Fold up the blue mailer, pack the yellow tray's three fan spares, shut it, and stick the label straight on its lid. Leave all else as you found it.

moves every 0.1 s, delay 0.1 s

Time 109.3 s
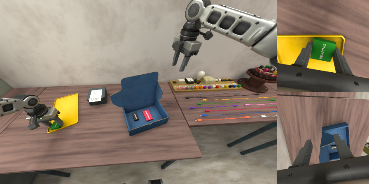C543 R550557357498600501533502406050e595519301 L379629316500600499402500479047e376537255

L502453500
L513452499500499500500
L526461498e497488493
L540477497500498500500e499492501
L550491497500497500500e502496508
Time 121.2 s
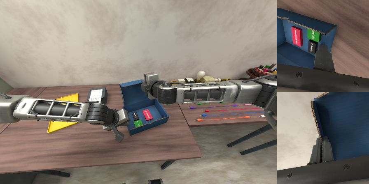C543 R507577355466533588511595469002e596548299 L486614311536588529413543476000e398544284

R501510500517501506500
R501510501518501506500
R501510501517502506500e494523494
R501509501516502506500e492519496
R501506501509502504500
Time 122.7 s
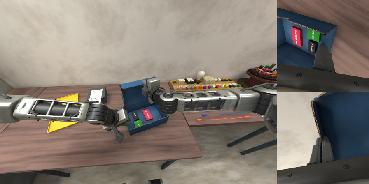C543 R508577353466532589511595470002e598550297 L486614311536588529413544476000e398544284

R503493496482501494540 L482495507500501493500
R505492487482501494540 L481491514500502490500
R507488479483500494540 L483493518500502489500
R505486476486500495513 L485501523500501489500e489492489
R500486477490500496500 L486507526500501489500e495492496
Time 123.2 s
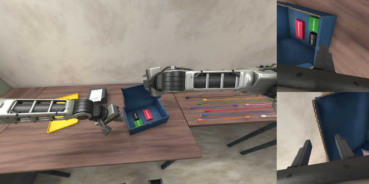C543 R510571346472562574521579442054e597536300 L478612317551582528421557478000e389541276

R496485479491500497500 L486509527499501489500e498495499
R494484481490500497500 L486508528500500489500e499507497
R484485491488500496500 L486509528500500489500e498523491
R473487504487500495500 L486509528500501489500e500535488
R466487512487500495500 L486509528500501489500e504535490
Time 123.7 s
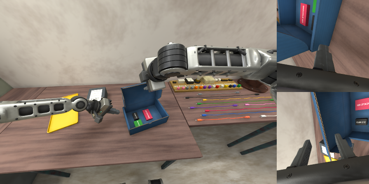C543 R504563338478578558526562426054e588526306 L469617333568569527435573478000e388548272

R468489513487500496500 L488508525500501489500
R480493508492500497500 L493504515501501493500
hold
R500500500
R501500500
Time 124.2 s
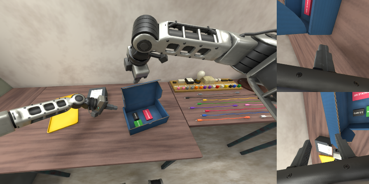C543 R495559341482586548529551419054e576522310 L466619340575561526443579479000e390556270

R499502501 L502502502500500499500
R492509503 L514507512501499495500
R486516504 L529512521503499491500
R490519498 L539514518504500490500
R499519489500499501500 L541512509504500491500
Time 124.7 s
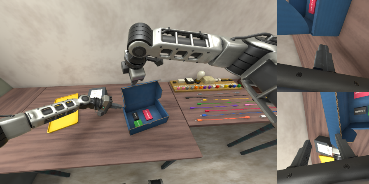C543 R491564342482586548529552419054e573524310 L474623346580553528450584481000e395562272

R506519479 L531507499503500494500
R509521475500500500500 L518502494
R510523474 L507500495e498498501
R510525474e509509497
R509528476 L500500500
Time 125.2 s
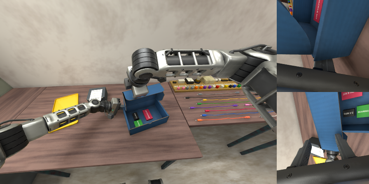C543 R495575331481586548529552420054e577529310 L486625345583547530456588484000e403570274

R508529479
R507532481
R506531484
R505530488
R503529492 L500500500
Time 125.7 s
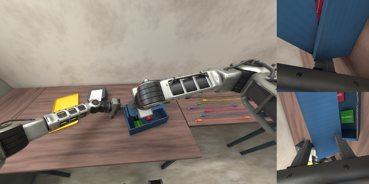C543 R499591320481586548529552420054e579538309 L486626345583547530456588484000e403570274

R502528495
R501526497
R501522498
R501520498
R501519498
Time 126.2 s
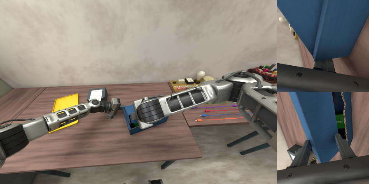C543 R500604317481586548529552420055e580546307 L485626345583547530456588484000e403570274

R501518498
R500512499
hold
hold
hold
R501502498499500500517
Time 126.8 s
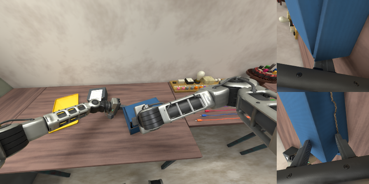C543 R500610316482586548529552420055e580550306 L485626346583547530456588484000e403570274

R502504493e501502500
R503509492e500504499
R502514494e500507498
R501518496500500500500e499508498
R500518499
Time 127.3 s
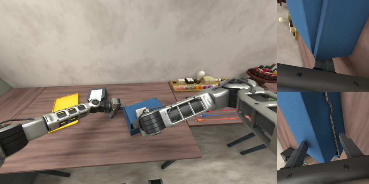C543 R502613313481586548529552420072e580552305 L486625345583547530456588484000e403570274

R500516500
R500514500
R500511500
R500508500
R500506500
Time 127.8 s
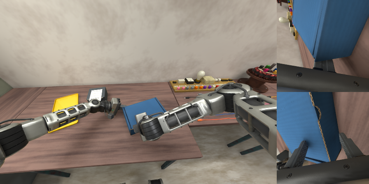C543 R501620313481585549529552420072e579556304 L486625345583547530456588484000e403570274

hold
hold
R500499500 L487496500
R500492500 L473490499
R500483500 L463483492
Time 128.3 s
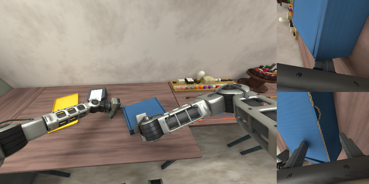C543 R501620312481585549529552420072e579555304 L482624345583547530456588484000e400569272

R501478500499500500500 L461477484500499500540
R502474502498500500500 L459476482499497499540
R504472506497499501500 L460476483499494498540e469479471
R509477512493499502500 L464481488498490497528
R514483516490499502500 L469486493497485497500
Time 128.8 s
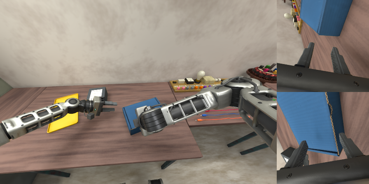C543 R502608314481587546530550419072e582549305 L463613338582546534458589481040e386560261

R515486519489498502500 L475491497497483496500
R515488519489498503500 L478493500497483496500
R515488519489499503500 L480495501497483496500
R515488519489499503500 L482495502497483496500
R514488519489498503500 L483496502497483496500
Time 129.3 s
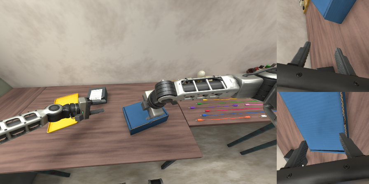C543 R510600323476593528530535411072e595539301 L449608336572543554472590466056e378554248

R515489519489498502500 L483497502497483496500
R515489519489498502500 L483497502498483496500
R515489519489498503500 L484496503498483496500
R515489519489498503500 L484496503497483496500
R516489519489498502500 L483496503497483497500e496484501
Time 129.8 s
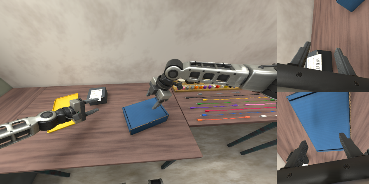C543 R518594334470595507532517407072e599536299 L440606337554542573492589455056e375551243

R515488518489498502500 L482496502497483497500e497485502
R513489517490499502500 L484496502498484496500
R508494511494499502500 L491498501498490498500
R503498504 L496500500
L500500500500500500500
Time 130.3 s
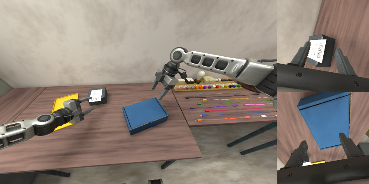C543 R525589342466593489534502406072e597535300 L432604338535543583510587451056e374545243

L500500500
hold
L500501502
L499507510
L498514519
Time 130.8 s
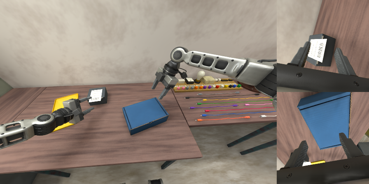C543 R525589342466593490534502406072e597535300 L432604339535543583510587451056e374545243

L498516523
L497514522
L497510519
L497506516
L497504514
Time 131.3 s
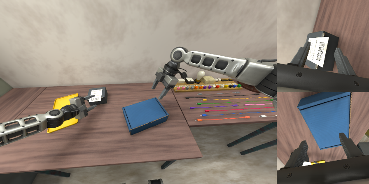C543 R525589342466594490534502406072e597535300 L431611349535543583510587451056e378552250

L497504513e504501510
L498503508
L500501503
L500500500
L500500500500500500460
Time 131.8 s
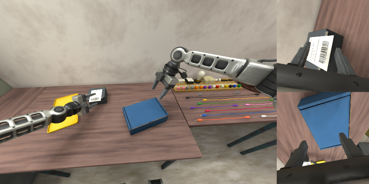C543 R525589342466594490534502406072e597535300 L430613354535543583510587451056e380553254

L500500500500500500460
L500500500500500500460
L499497503501499500484
hold
L499505501499500500500
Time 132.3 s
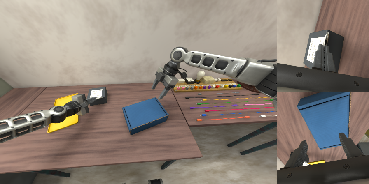C543 R525589343466593490534502406072e597535300 L430611354535542584510587452000e379553254

hold
hold
L500495497
L501484491
L503470483e489467494
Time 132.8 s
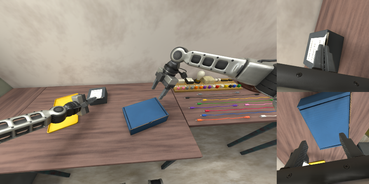C543 R525589342466593490534502406072e597535300 L430611354535542584510587452000e379552254

L506462478e488462490
L516467474500499500500
L527479469500498500500
L535490466500497500500
L539497466500496500500
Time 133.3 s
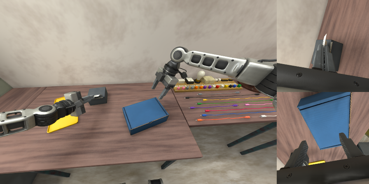C543 R525589342466593490534502406072e597535300 L437595341534543584511587452000e374537249

L543500469500496500500
L545500473500497500500
L548500479500497500500e521518539
L547500484500496500500e528521545
L535501491e526517535
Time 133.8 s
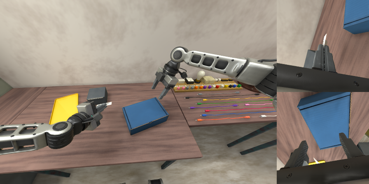C543 R525589342466594490534502406072e598535300 L460594326528543586514587452000e380544261

L522501497e517515518
L515500500500499499500e510524501
L516500500e508539488
L516500499e511551476
L513500500501499500500e514553470
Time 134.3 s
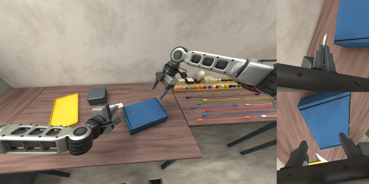C543 R525589342466593490534502406072e598535300 L475595323526543587516586452000e390563265

L511500500e517546473
L520499502500498500500e529542486
L537499505500498500500e545538506
L550500507500497500500e555530520
L553500507500497500500
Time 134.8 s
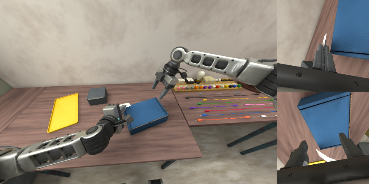C543 R525589342466594490534502406072e598535300 L485594324523543587517586453000e403582260

L553500507500497500500
L553500507501497500500
L542499505
L520499502500500500500
L504499500
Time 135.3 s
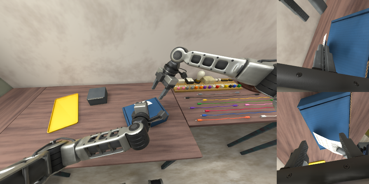C543 R525589342466593490534502406072e597535300 L512595328518543589519587454000e433590269

L499500500e499498503
Le499498503
hold
hold
hold
R494508498500500498460 L500510499
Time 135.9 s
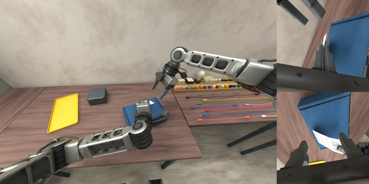C543 R525589342466593490534502406072e598535300 L513595328519543588519587454000e434590270

R488516496501500497460e491500506 L501519497
R485519495501499496460e487502508 L502521494
R485518496502499496483 L503518492
R485519496502499497500 L503517492
R486519496501499497500 L503516493
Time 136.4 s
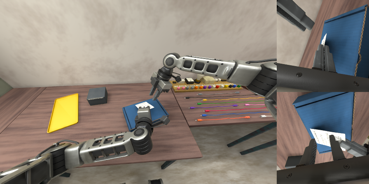C543 R519596341471595491535502406025e593536303 L514603326519543588519587454000e433592267

R486518495501499496500 L502514495
R486518495502499496500 L502512496
R485518496502499497500 L501512497
R486519496501500497500 L501512497e499501499
R490521496
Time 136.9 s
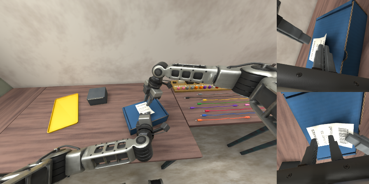C543 R512606338478597493537502407025e585540306 L515610324519543588519587454000e434594263

R495522496 L500502500
R499519497
R500514499e498503500
R500510500
hold
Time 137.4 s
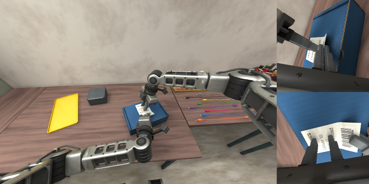C543 R509614337479598494537503407025e582544307 L515612324519543588519587454000e433594264

hold
L500496500500500500514
L500494500
hold
L501498498
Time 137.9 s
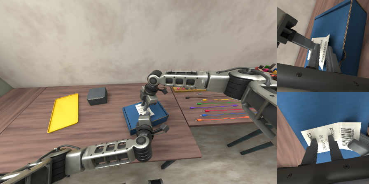C543 R509614337479598494537503407025e582544307 L515611324519543588519587454014e434594264

L499497494
R500508499 L496494489
R501501499 L489491488500501499500
R502495495 L482489491501503498500
R508493481 L474488496501505497500
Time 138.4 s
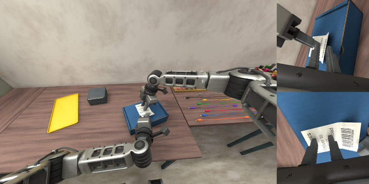C543 R509614337479598494537502407025e583543307 L512607318520543588519587454014e428594261

R512494469 L469487500501506497500e456485498
R510502476 L468487502502507497500e453480498
R504508491 L468488503502507496500e453477494
R500510499 L467488503501507496500
R499509500 L469488502501506497500
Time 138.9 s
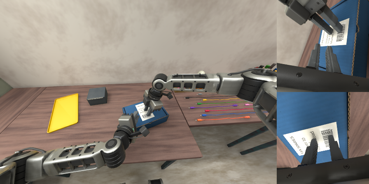C543 R513614327479598494537502407025e589543304 L497601318532539586519587454014e409586260

R500508500 L481493501501504498500
hold
hold
hold
hold
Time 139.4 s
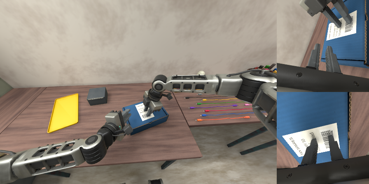C543 R513615328479598494537503407025e589544304 L489598319538537585519587454014e397579257

hold
L499501502
hold
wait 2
R500497500 L500501501500500500536
R501486500
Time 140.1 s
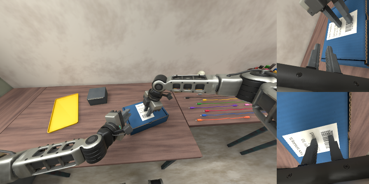C543 R513615328479598494537502407025e589543304 L489598319538537585519587454014e397579257

R504474502
R510469504500499500524
R518473509
R526478513e517484492
R529481515e517486491
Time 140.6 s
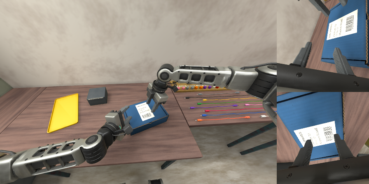C543 R519602330479598494537502407049e593538302 L489598319538537585519587454050e397579256

R529481516
R530482516
R528482515
R517489509
R506497503
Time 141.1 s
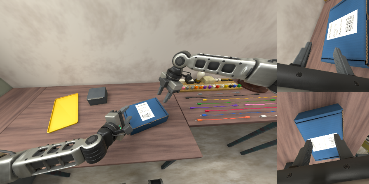C543 R534592338479598493537502407049e602532297 L489598319538537585519587454050e397579256

hold
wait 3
L500500499
L500499499
hold
hold
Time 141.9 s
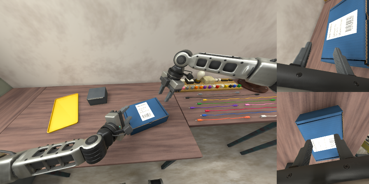C543 R534592338479598493537502407049e602532297 L489598319538537585519587454050e397579256

hold
hold
hold
hold
hold
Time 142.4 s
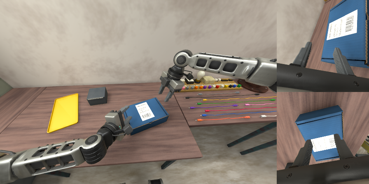C543 R534592338479598493537502407049e602532297 L489598319538537585519587454050e397579256

hold
hold
hold
hold
hold
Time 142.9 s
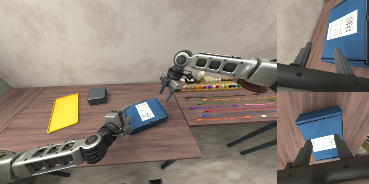C543 R534592338479598493537502407049e602532297 L489598319538537585519587454050e397579256

done
